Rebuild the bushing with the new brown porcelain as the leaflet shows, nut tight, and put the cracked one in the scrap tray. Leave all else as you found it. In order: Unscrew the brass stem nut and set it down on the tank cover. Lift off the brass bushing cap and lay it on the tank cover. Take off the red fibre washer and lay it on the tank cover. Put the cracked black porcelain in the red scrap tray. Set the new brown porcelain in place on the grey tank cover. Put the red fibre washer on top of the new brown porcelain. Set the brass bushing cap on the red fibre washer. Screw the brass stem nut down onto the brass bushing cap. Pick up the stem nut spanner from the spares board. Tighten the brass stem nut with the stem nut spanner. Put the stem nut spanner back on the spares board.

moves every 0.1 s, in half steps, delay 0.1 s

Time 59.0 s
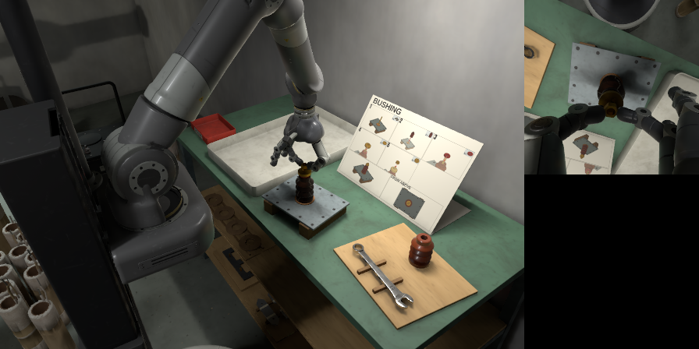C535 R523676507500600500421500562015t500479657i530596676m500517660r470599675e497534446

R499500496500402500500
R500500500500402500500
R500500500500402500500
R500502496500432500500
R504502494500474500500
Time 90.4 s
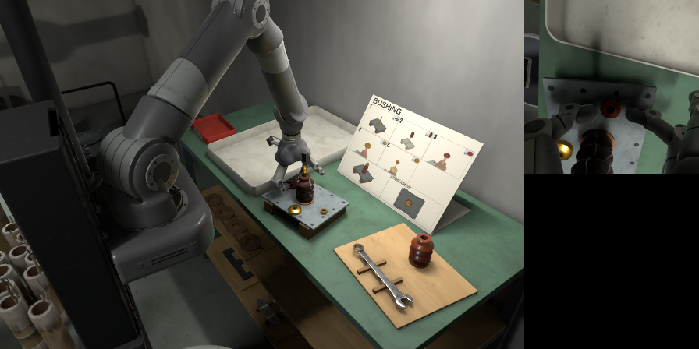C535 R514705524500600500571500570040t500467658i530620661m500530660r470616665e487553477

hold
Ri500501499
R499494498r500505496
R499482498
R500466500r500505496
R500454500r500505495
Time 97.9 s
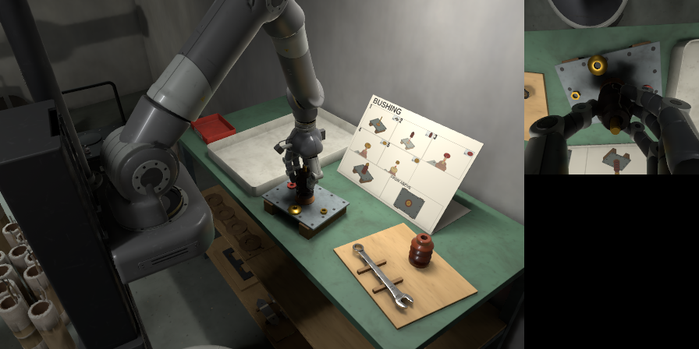C535 R523686506500600500454500589044t500470675i530522676m500537678r470521676e497538452

R501424502
R500424500
R500424500500500500500
R500424500503500501500
R498426505503498501500
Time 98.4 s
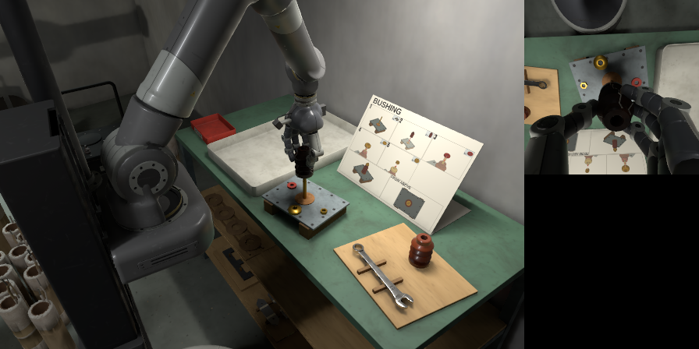C535 R523664506500600502454498589044t500470675i530522676m500538678r470521676e490528443

R490434517501494502500
R470460548501484502500
R453490577500476500500
R443506589500472500500
R441508590500470500500
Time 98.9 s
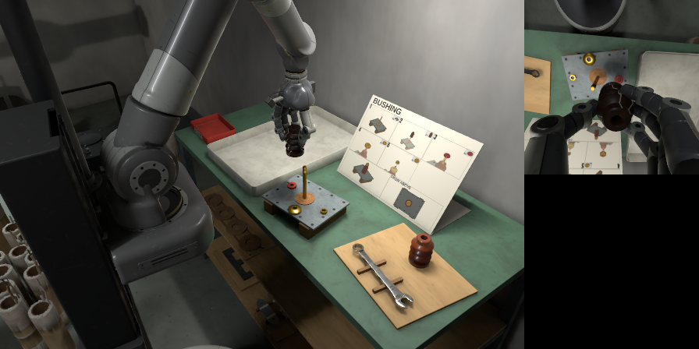C535 R515653518498600502442497581044t500470675i530522676m500538678r470521676e485524442

R440506588500470500500t500525491i500491497m500474494r500493498
R441506590501470502500
R442506592503470501500
R443506589503472501500
R442506587502472499500
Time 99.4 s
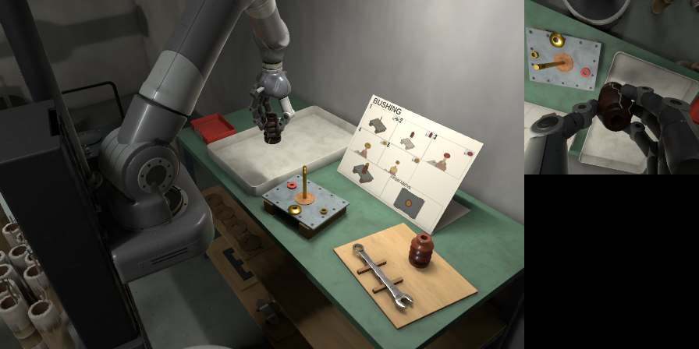C535 R498656543497600502421497561044t500470675i530522676m500538679r470521676e485533458

R442506587502470499500
R441506590503470501500
R443506589503472501500
R446506586502472499500
R448506581502474499500
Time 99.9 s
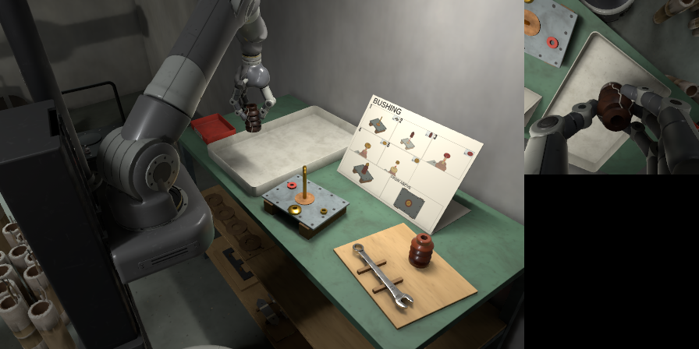C535 R482658568496600501407496537044t500470675i530522676m500538679r470521676e481546475

R458504564503480501500
R473502541503486501500
R488500520
R495498504500498500500
hold
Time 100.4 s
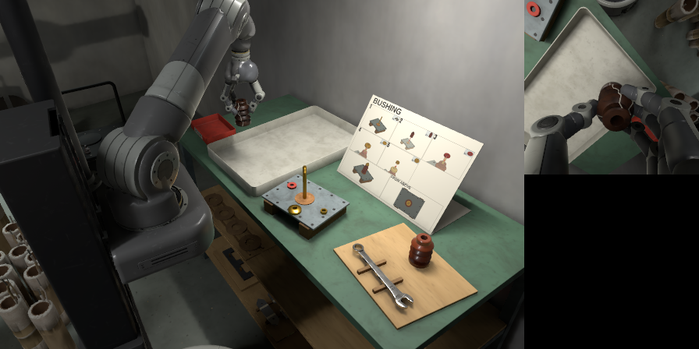C535 R474659581496600501403495523044t500470675i530522676m500538679r470521676e475558486

hold
hold
hold
R502498499
R504498499
B500500501
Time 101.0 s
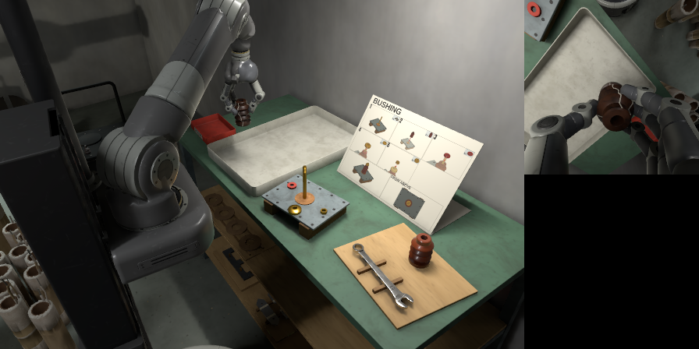C535 R474659581496600501403496523044t500470675i530522676m500538679r470521676e475558487

B500500502
R502496499 B500500503
R504496499t500524491m500473493r500492497 B500500504
R506498498502502499500 B500500505
R507498497 B500500505
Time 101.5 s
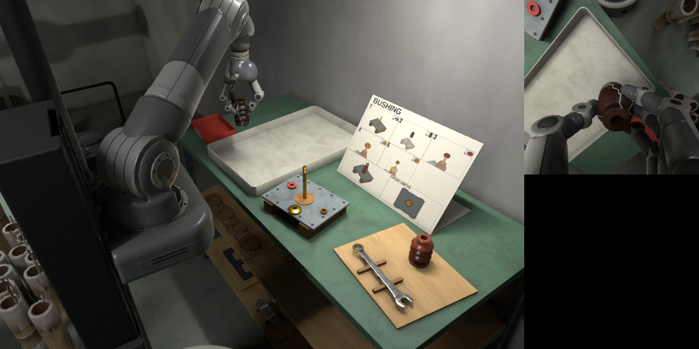C535 R473659581496600501403496522044t500470675i530522676m500538679r470521676e474558487

R511498496500502500500 B500500505
R516496496 B500500506
R515498494500502500500 B500500506
R513498495 B500500507
R515498494500502500500 B500500508
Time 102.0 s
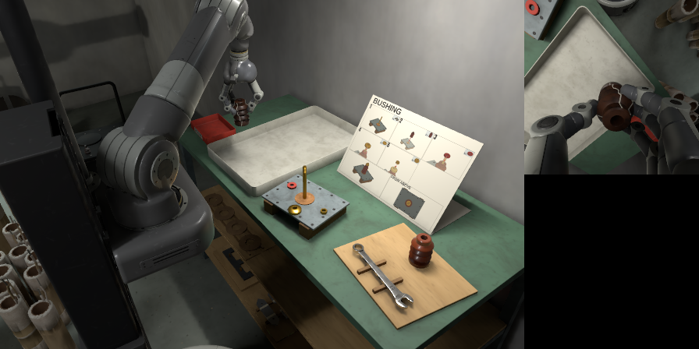C535 R472659581496600501403496522044t500470675i530522676m500538679r470521676e474557487

R516496496500504500500 B500500508
R519496495500504500500 B500500509
R521498494 B500500510
R522498491500504500500 B500500510
R525498492 B500500510
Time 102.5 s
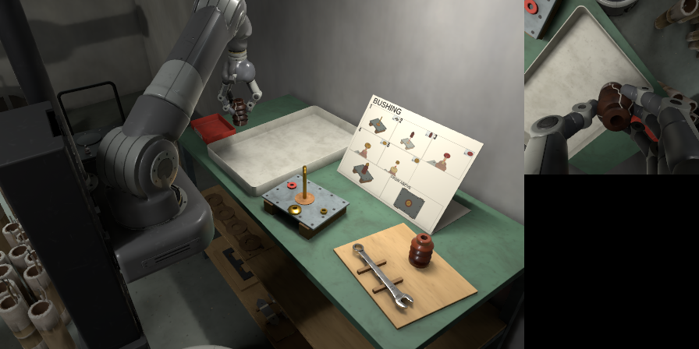C535 R471659581496600501402496521044t500470675i530522676m500538679r470521676e473557487

R525496492500504500500 B500500511
R525498492500504500500 B500500512
R527498492500504500500 B500500513
R529498491500506500500 B500500513
R531498490500506500500 B500500513
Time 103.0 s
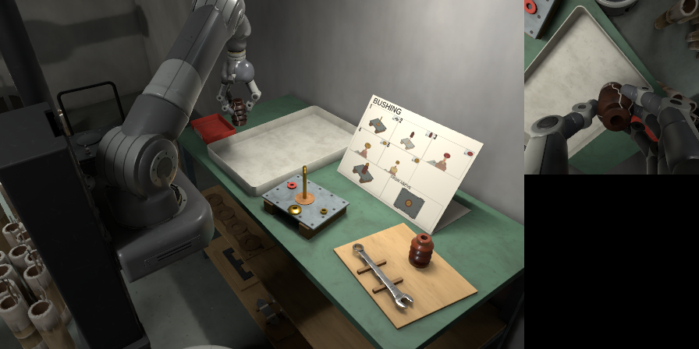C535 R470659582496600501402496521044t500470675i530522676m500538679r470521676e472556488

R532498489500504500500 B500500514
R535498491500504500500 B500500515
R535498491500506500500 B500500515
R534498489500506500500 B500500516
R536496488500506500500 B500500516
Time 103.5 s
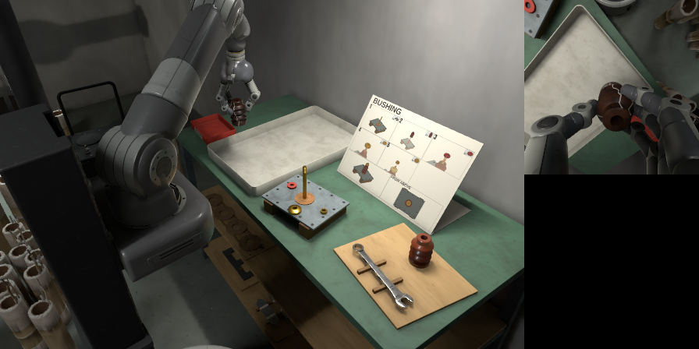C535 R470659582496600501402496521044t500470675i530522676m500538679r470521676e472556488

R539496489500506500500 B500500517
R542498488500508500500 B500500517
R542498488500508500500 B500500518
R542496488500506500500 B500500518
R545496489500506500500 B500500518
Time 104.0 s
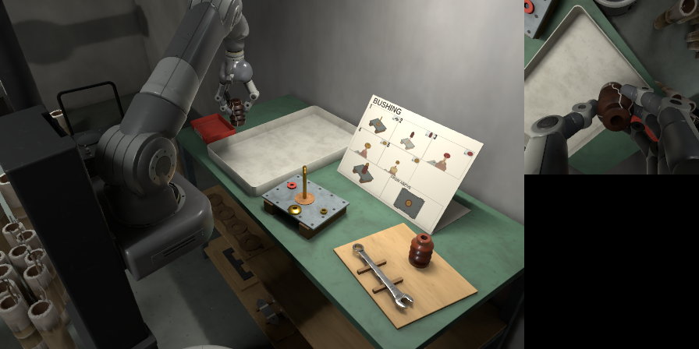C535 R469659582496600501402496521044t500470675i530522676m500538679r470521676e471555489

R547498488500508500500t500524492i500490497 B500500519
R546498486500508500500 B500500520
R544498487500506500500 B500500520
R548498485500506500500 B500500520
R551498487500508500500 B500500520
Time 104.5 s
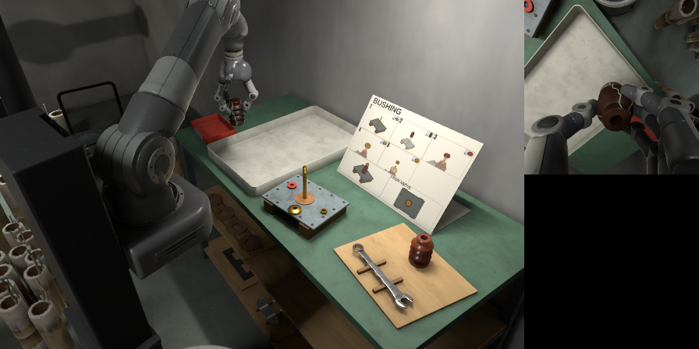C535 R468659582496600501402496520044t500470675i530522676m500537679r470521676e469554489

R551498487500508500500 B500500521
R550498485500508500500 B500500521
R552498484500508500500 B500500522
R554496485500510500500 B500500522
R554496485500510500500 B500500522
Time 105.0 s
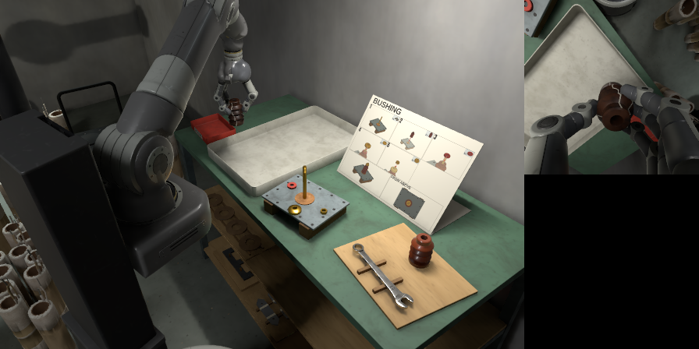C535 R467659582496600501402495519044t500470675i530522676m500537679r470521676e468553490

R554498485500508500500 B500500522
R554498485500508500500 B500500523
R556498484500510500500 B500500523
R556498484500510500500 B500500523
R558496484500508500500 B500500524
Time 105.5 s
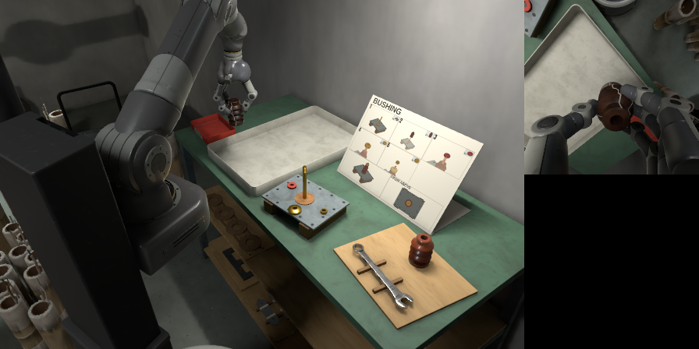C535 R467659582496600501402495520044t500470675i530522676m500537679r470521676e467553490

R558496484500508500500 B500500524
R558498484500510500500 B500500524
R560498483500510500500 B500500524
R560498483500510500500 B500500524
R560498483500510500500 B500500524
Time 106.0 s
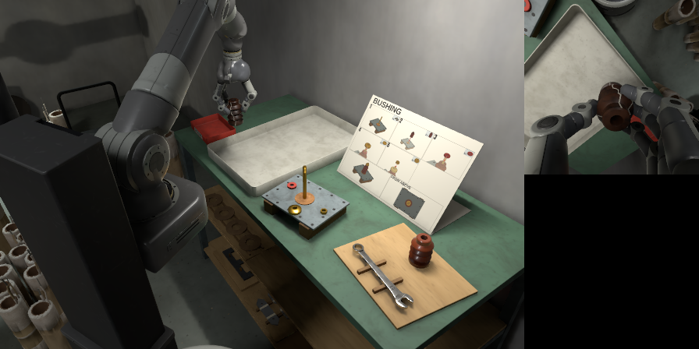C535 R467659582495600501402495520044t500470675i530522676m500537679r470521676e466552490

R561498485500510500500 B500500525
R561498485500508500500 B500500525
R562498482500510500500 B500500525
R562498482500510500500 B500500525
R562498482500510500500 B500500525
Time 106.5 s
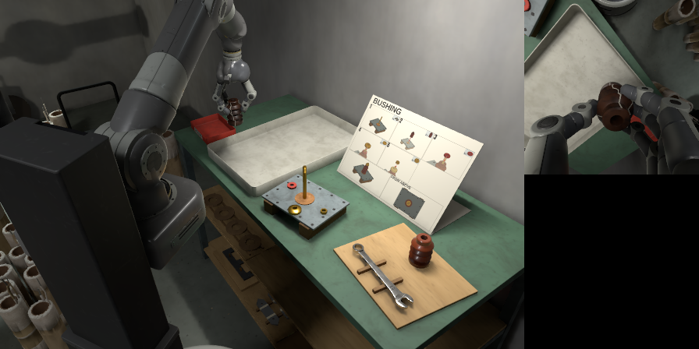C535 R466659582495600501402495519044t500470675i530522676m500537679r470521676e464551491

R564498483499510498500 B500500525
R564498483499510498500 B500500525
R562496484500510500500 B500500525
R562496482500510500500 B500500525
R562498482500510500500 B500500525
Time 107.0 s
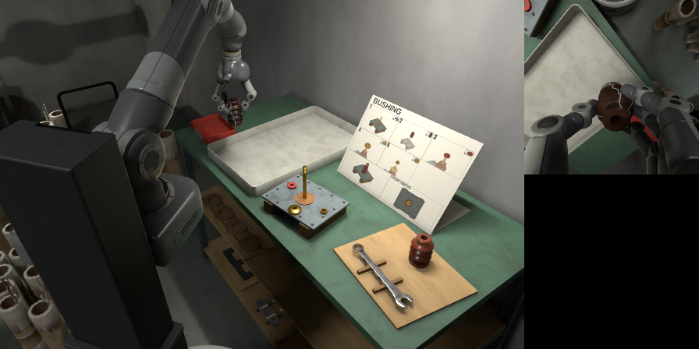C535 R466659582496600501402496519044t500470675i530522676m500537679r470521676e462551491

R562498482500510500500e533502487 B500500525
R562498484500510500500 B500500525
R564498483500510500500 B500500525
R562498482500510500500 B500500524
R562498482500510500500t500523493i500490496r500492497 B500500524
